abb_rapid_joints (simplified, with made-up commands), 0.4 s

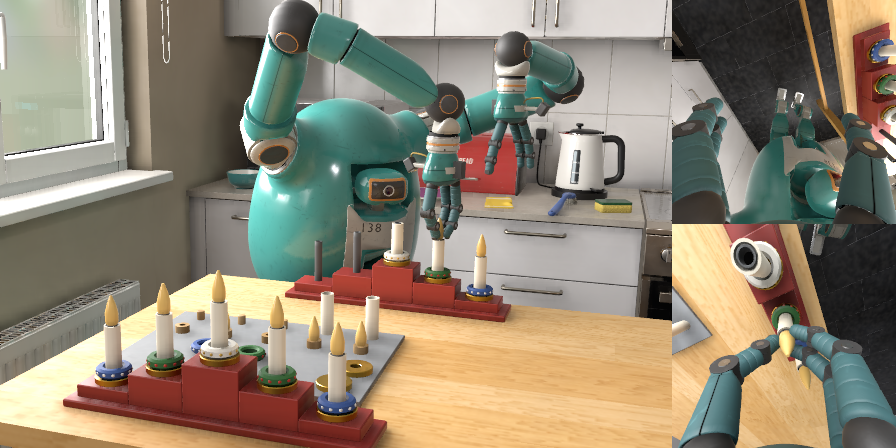R joints 143 51 -124 107 -48 61 134, 416 -105 152, -1 0 -100, -24 97 0, 6, tips 0 -12 145, 12 14 146, -12 9 146. L joints 111 69 -62 117 -62 101 -1, 350 155 250, 1 0 -100, 19 -98 0, 126, tips 0 75 145, 12 -74 147, -12 -74 147. Torso joints 474. Base. Camera 1485 -1167 467, -78 60 -20, 61 79 1
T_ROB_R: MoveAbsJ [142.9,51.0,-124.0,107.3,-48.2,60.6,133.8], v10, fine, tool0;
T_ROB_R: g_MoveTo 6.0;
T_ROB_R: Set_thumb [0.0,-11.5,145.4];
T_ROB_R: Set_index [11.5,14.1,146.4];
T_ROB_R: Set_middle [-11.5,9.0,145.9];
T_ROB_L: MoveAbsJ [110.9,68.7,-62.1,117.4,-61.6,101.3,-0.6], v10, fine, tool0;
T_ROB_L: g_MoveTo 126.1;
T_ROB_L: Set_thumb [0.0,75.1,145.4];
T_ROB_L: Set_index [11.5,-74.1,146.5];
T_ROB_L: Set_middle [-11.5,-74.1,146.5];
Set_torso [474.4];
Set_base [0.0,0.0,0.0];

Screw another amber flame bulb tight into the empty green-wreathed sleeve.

T_ROB_R: MoveAbsJ [145.7,49.3,-128.0,107.6,-44.8,58.3,151.4], v40, fine, tool0;
T_ROB_R: g_MoveTo 0.0;
T_ROB_R: Set_thumb [0.0,0.0,140.5];
T_ROB_R: Set_index [11.5,3.0,141.8];
T_ROB_R: Set_middle [-11.5,3.4,143.7];
T_ROB_L: MoveAbsJ [110.9,68.7,-62.0,117.5,-61.6,101.2,-0.5], v10, fine, tool0;
Set_base [0.0,-0.1,0.0];
